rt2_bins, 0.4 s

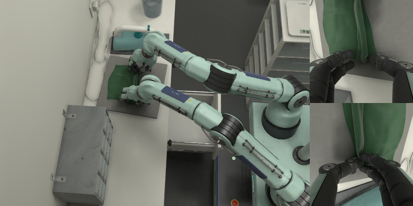R 748 -389 859, 34 -4 -94, 93 -13 34, 0, tips 0 -9 175, 15 5 178, -15 5 177. L 755 -218 867, 34 -22 -92, -93 9 -37, 37, tips 0 32 176, 15 -28 178, -15 -28 178. Camera 573 497 2443, 4 -41 -91, -100 -7 -2

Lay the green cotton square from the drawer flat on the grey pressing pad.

0 128 128 128 128 128 128 255 128 128 128 128 128 128 128 128 128 124 128 129 128 128 128 182 128 127 128 128 128 128 128 128 128
